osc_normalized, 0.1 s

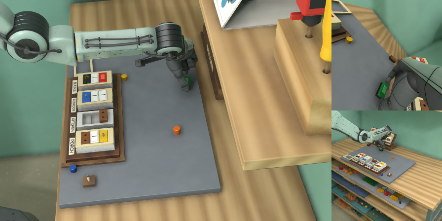R 791 28 51, 25 -7 -97, 25 97 0, 35, tips 19 18 149, 19 93 150, 8 52 90, -13 49 80. Camera 460 -1171 1071, 16 72 -68, 96 -26 -5

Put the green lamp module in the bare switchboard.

[0.003, -0.001, -0.010, 0.000, 0.000, 0.000, 0.52, 0.000, 0.025, 0.000, 0.000, -0.019, 0.000, 0.000, 0.000, 0.000, 0.000, 0.000, 0.000]
